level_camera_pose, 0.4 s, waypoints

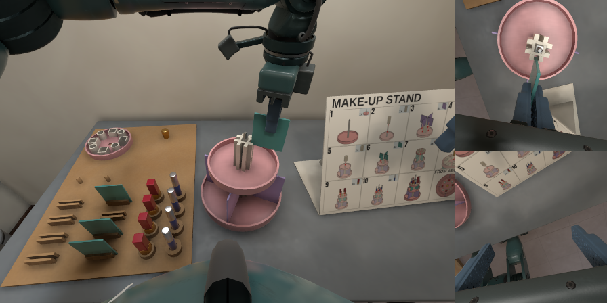R 351 179 191, 1 100 -1, 99 -1 -16, 110. L 84 232 307, 0 100 0, 36 0 93, 3. Base. Camera 498, 0 70 71, 100 0 0
R588545298501600499599499484110 L521558327500600500536500593003 B500500500

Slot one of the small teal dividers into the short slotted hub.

L520569327500600500536500593000
